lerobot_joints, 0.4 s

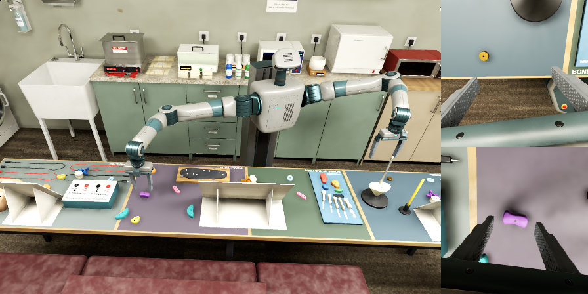R joints 101 102 -97 69 -93 92 -8, 282 -876 61, 0 0 -100, 41 91 0, 72. L joints 125 59 -123 104 106 -84 26, 564 398 167, 0 0 -100, -24 -97 0, 128. Torso joints 589. Base. Camera 1439 -879 1178, -74 28 -61, 34 94 2
{"right_j1.pos": 101.3, "right_j2.pos": 102.1, "right_j3.pos": -97.5, "right_j4.pos": 69.1, "right_j5.pos": -93.4, "right_j6.pos": 92.3, "right_j7.pos": -8.4, "right_grip.pos": 56, "left_j1.pos": 125.0, "left_j2.pos": 58.5, "left_j3.pos": -122.5, "left_j4.pos": 104.4, "left_j5.pos": 106.4, "left_j6.pos": -83.9, "left_j7.pos": 26.1, "left_grip.pos": 100, "t1.pos": 588.7, "forward.pos": 0.0, "left.pos": 0.0, "turn_left.pos": 0.0}

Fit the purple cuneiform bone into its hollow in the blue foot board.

{"right_j1.pos": 101.4, "right_j2.pos": 102.1, "right_j3.pos": -98.6, "right_j4.pos": 69.4, "right_j5.pos": -93.1, "right_j6.pos": 91.4, "right_j7.pos": -8.1, "right_grip.pos": 56, "left_j1.pos": 125.2, "left_j2.pos": 58.5, "left_j3.pos": -122.4, "left_j4.pos": 104.3, "left_j5.pos": 106.6, "left_j6.pos": -84.2, "left_j7.pos": 26.1, "left_grip.pos": 100, "t1.pos": 586.3, "forward.pos": -0.1, "left.pos": 0.0, "turn_left.pos": 0.0}
